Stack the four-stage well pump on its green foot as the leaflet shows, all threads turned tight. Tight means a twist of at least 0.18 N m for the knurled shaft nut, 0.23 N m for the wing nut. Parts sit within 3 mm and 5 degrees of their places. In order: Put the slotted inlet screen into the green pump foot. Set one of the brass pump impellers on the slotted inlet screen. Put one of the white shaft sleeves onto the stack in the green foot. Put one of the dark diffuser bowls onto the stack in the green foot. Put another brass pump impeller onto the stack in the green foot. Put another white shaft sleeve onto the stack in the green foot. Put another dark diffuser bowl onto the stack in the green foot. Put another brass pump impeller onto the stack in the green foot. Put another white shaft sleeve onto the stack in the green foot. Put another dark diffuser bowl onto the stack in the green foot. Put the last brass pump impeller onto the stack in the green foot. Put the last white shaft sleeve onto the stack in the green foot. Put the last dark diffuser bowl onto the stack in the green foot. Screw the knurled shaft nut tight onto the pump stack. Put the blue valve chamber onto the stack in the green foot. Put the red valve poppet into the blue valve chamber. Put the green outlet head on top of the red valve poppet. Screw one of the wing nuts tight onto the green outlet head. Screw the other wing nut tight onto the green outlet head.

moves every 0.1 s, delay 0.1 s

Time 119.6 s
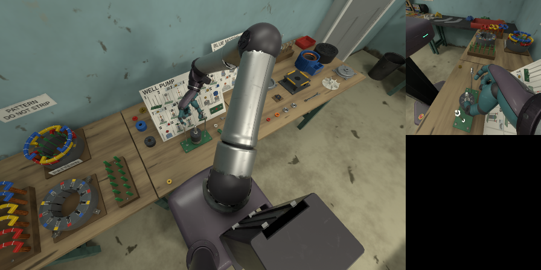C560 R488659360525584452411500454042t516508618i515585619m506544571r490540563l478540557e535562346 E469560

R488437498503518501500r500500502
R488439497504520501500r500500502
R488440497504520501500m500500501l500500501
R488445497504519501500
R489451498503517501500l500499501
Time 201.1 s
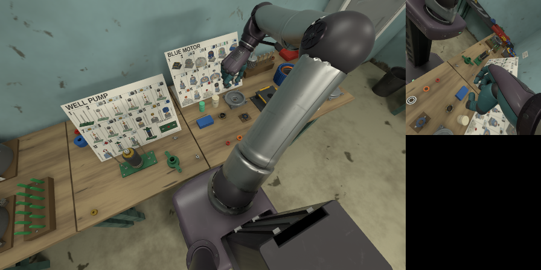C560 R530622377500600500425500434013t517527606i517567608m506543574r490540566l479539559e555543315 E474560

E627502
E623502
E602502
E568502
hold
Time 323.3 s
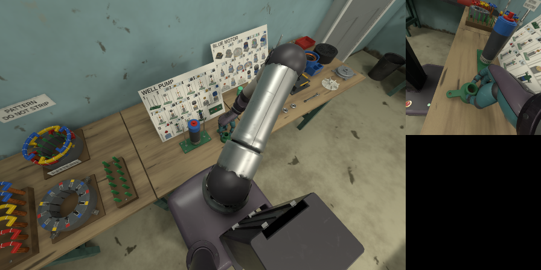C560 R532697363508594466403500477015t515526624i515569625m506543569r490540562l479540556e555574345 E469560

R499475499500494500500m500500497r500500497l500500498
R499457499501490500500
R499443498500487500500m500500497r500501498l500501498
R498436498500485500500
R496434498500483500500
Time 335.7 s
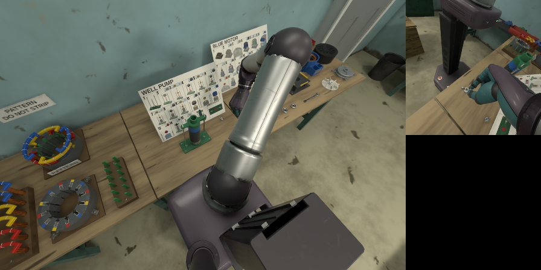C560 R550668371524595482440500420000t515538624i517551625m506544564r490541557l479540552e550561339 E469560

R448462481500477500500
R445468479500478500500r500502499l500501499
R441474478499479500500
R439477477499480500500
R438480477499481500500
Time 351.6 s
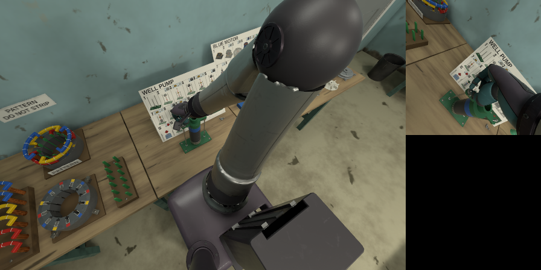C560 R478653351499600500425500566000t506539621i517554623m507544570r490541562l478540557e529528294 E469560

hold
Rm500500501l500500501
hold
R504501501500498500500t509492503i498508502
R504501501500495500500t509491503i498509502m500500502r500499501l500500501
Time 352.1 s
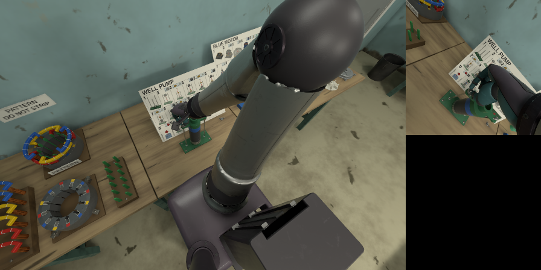C560 R478653351499600500427500568000t506539621i517554623m507543572r490541564l478540558e529528294 E469560

R503501501500493500500t509489503i498510502
R503501501500492499500t510489503i498511502r500500502
R503500501500492499500t511487503i497512503
R503500501500491500500t513487503i496514503
R501500501500491500500t513492502i496514503
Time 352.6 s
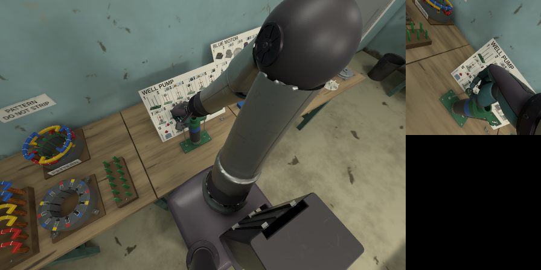C560 R478653350500600500420500561001t507534623i517557623m507543574r490540566l478540559e529529294 E469560

R501500502500491500500t509497501i496511502
R501499502500491500500t499502500
R501499500500491500500t495505500i499499500
R500496499501488500500t495505499i501494499
R500492500501485500500t497504499i501493499
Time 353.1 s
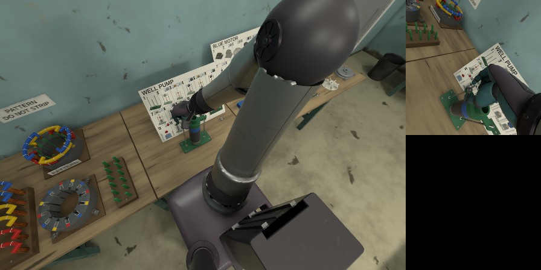C560 R479653350500600499412500548017t518525625i514572627m507543574r490541566l478540559e529529296 E469560

R500487500500482500500t498504499
R501484500500480500500
R501482499499481500500
R502482499500484500500t501500500
R501488499
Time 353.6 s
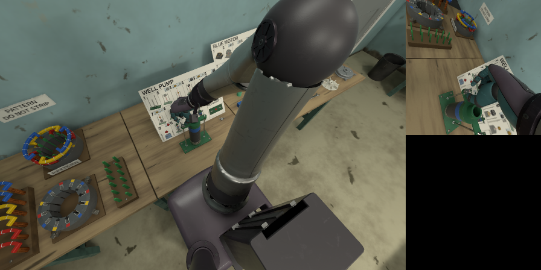C560 R478647350500600500403500523009t514530624i515565626m507543574r490541566l478540559e528529295 E469560

R501494499500496500500
Rt500499500
hold
hold
R500497500
R500491500e501492501
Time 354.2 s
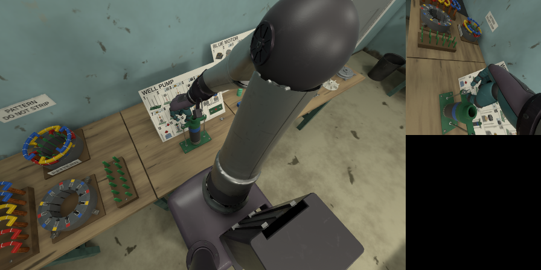C560 R479644350500600500401500515010t515529624i515565626m507543574r490541566l478540559e528528293 E469560

R501482500e501483501
R501474499e500475499
R501469499e497473496
R500470499e497473496
R500472499e499474499
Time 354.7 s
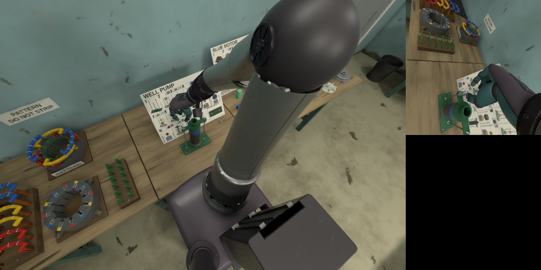C560 R479643350500600500401500515010t515529624i515565626m507543574r490541566l478540559e527528292 E469560

R501477499e502475504
R501484500e504479507
hold
hold
hold
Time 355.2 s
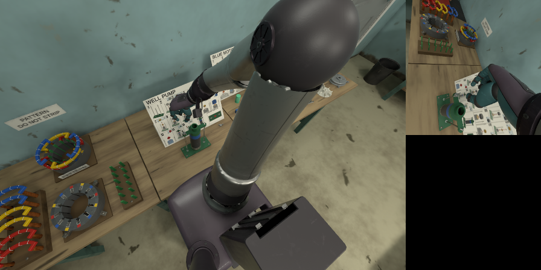C560 R479644350500600500401500515010t515529624i515565626m507543574r490541566l478540559e528528294 E469560

hold
hold
hold
Re510502502
Re519503504
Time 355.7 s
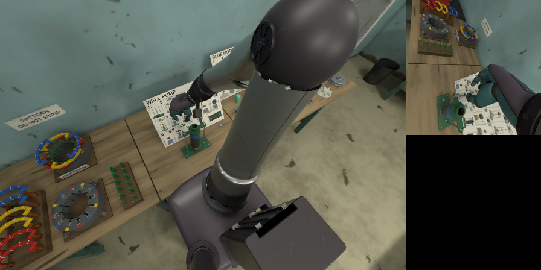C560 R479644350500600500401500515010t515529624i515565626m507543574r490541566l478540559e528528294 E469560

Re525505506
Re527506506
Re529508507
Re531510507
Re532511508
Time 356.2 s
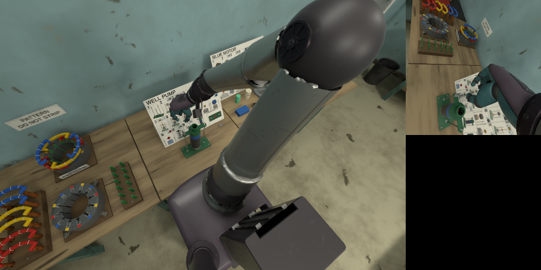C560 R479644350500600500401500515010t515529624i515565626m507543574r490541566l478540559e538531296 E469560

Re532513508
Re529513508
hold
hold
hold
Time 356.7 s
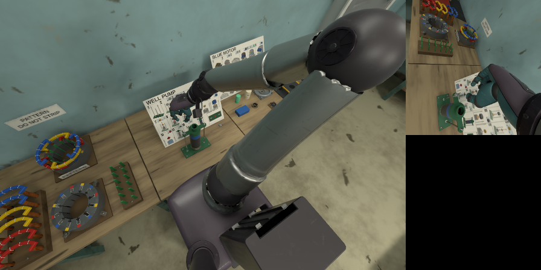C560 R478644350500600500401500515010t515529624i515565626m507543574r490541566l478540559e550535299 E469560

hold
R512502509499504500500t500501500i500499500
R525506519497510500500
R537513530496515501500
R543520535496518501500
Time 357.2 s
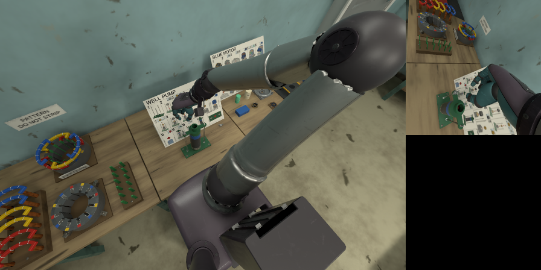C560 R482645353500600499402500520009t515529624i515565626m507543574r490541566l478540559e552536300 E469560

R546526538496519501500
R546528538496520501500
R546529537496520502500
R546530537496520502500
R546532537496520502500
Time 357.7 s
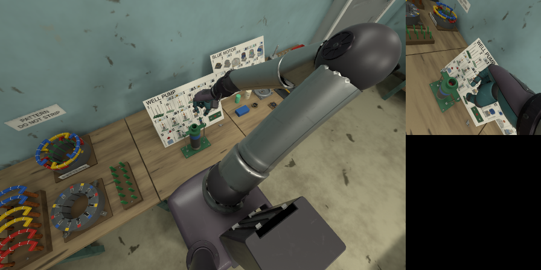C560 R501656369496600492412500547009t515530624i515564626m507543574r490541566l478540559e561544308 E469560

R544534536496520502500
R541537533497521503500
R539540531497521503500
R535543527497522503500
R531545524497522504500
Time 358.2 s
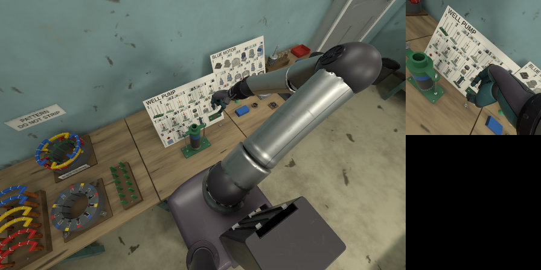C560 R520672385488599488431500572009t515530624i515564626m507543574r490541566l478540559e571557318 E469560

R526548520497522504500
R522549516498522504500
R518552512498522504500
R514552509499522504500
R510550505499520504500
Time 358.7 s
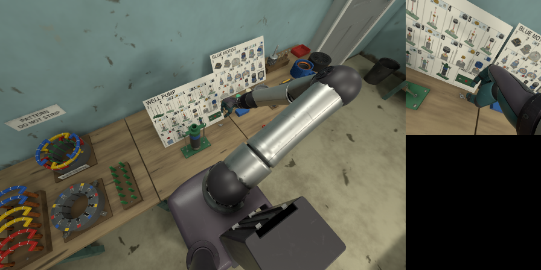C560 R531693394477597489458501591009t515530624i515564626m507543574r490541566l478540559e581576325 E469560

R505545503500518504500
R502535501500514503500
R501526500500510502500
R500514499500506501500
hold
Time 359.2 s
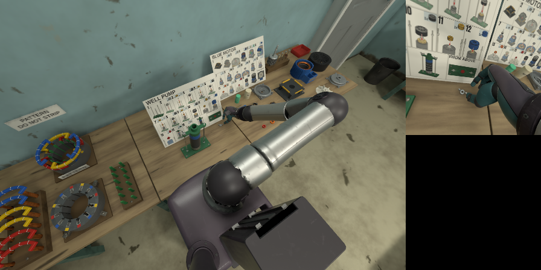C560 R534712396470595494483500598009t515530624i515564626m507543574r490541566l478540559e589597324 E469560

hold
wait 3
R499499499
R498499499
hold
hold
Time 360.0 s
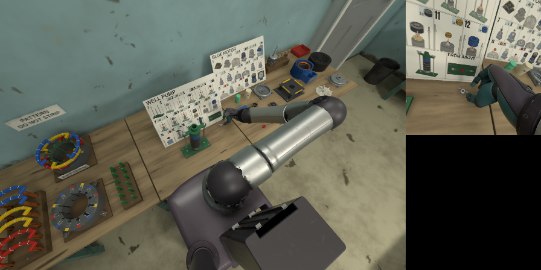C560 R534714396469595495485500599009t515530624i515564626m507543574r490541566l478540559e590600324 E469560

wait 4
R497509498
R495518498501501499500
R495523498
R496519498
R498511498
